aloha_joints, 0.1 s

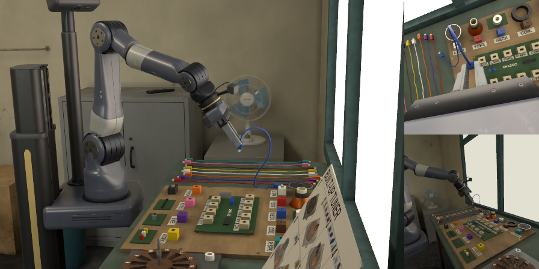R joints 37 13 91 21 47 -36, 482 -240 970, 55 -8 -83, -18 -98 -2, 15. Torso joints 353. Base. Camera 334 -1703 1317, 3 98 -22, 100 -4 -2
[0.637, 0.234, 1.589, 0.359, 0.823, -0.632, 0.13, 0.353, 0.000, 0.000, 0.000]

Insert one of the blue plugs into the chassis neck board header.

[0.669, 0.330, 1.643, 0.542, 0.625, -0.832, 0.00, 0.353, 0.000, 0.000, 0.000]
